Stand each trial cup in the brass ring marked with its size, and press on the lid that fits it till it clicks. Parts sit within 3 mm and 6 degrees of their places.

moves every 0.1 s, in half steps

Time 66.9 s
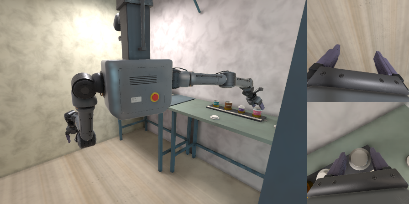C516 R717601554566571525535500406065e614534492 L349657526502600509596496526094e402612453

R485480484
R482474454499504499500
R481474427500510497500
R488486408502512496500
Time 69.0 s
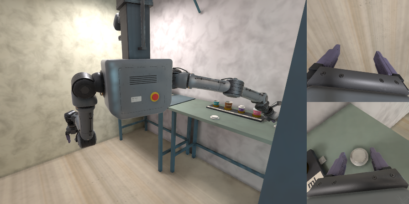C516 R724616505575566508511500401065e610543465 L349657526502600509596496526094e402611453

R513520502
R508514500
hold
R501502501
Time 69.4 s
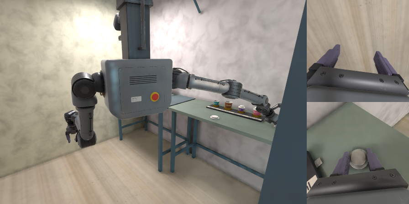C516 R726619505575566508510500401046e611545469 L349657526502600509596496526094e402611453

hold
R499500501500500500490
hold
hold
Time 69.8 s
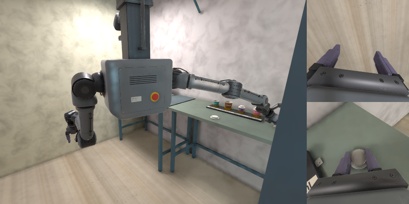C516 R726619505575566508510500401040e611545469 L349657526502600509596496526094e402611453

hold
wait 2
R499488501
R496472507e499488484
R479456525500498500500
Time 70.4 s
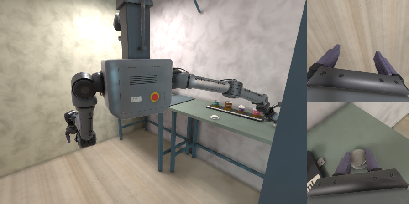C516 R726616506575566508510500401040e611544467 L349657526502600509596496526094e402612453

R462446544500494500500
R448448562500490500500
R441456571500488500500
R438460577500486500500e496478484
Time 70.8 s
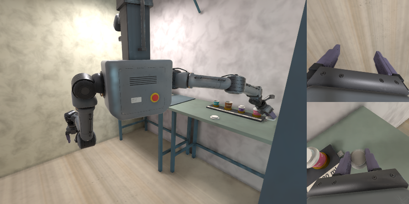C516 R715605519575565513517500401040e610536461 L349657526502600509596496526094e402612453

R436466578501484501500e498484489
R435470583501482501500e502484496
R435474583500482500500e503486503
R436474584500482500500e505490509
